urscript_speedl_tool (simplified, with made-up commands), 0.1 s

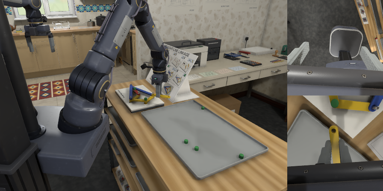R 72 441 951, -1 100 -1, 35 1 94, 15. L -534 209 1033, 0 100 0, 99 0 -14, 110. Base. Camera 536, -1 42 91, 100 2 0

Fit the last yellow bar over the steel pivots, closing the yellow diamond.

right: speedl(in_tool([0.189, 0.143, -0.001, -0.01, 0.02, -0.27]), a=5)
right: rq_move(254)
left: speedl(in_tool([0.000, -0.004, 0.000, 0.00, 0.00, 0.00]), a=5)
left: rq_move(0)
set_base([0.000, 0.000, 0.00])
